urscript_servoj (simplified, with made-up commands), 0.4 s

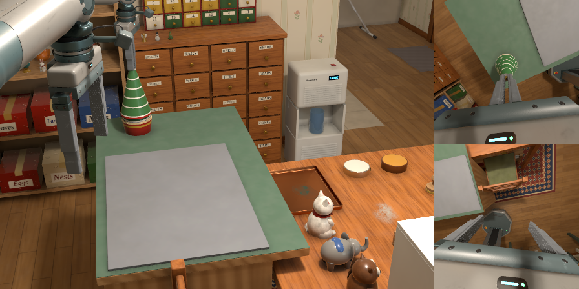R joints 119 31 -87 105 -61 100 -102, 511 -110 479, 0 0 -100, 0 -100 0, 128. L joints 42 103 -55 63 104 -84 -38, 284 897 256, 0 0 -100, 0 -100 0, 9. Torso joints 827. Base. Camera 874 -953 947, -14 87 -47, 99 14 -3
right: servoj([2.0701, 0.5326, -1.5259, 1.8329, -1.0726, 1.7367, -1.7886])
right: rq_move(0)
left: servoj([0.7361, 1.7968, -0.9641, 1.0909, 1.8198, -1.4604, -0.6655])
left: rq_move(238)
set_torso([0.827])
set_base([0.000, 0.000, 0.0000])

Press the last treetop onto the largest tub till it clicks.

right: servoj([2.0695, 0.5333, -1.5262, 1.8337, -1.0731, 1.7363, -1.7888])
left: servoj([0.7437, 1.7906, -1.0378, 1.0874, 1.8627, -1.3932, -0.6830])
left: rq_move(255)
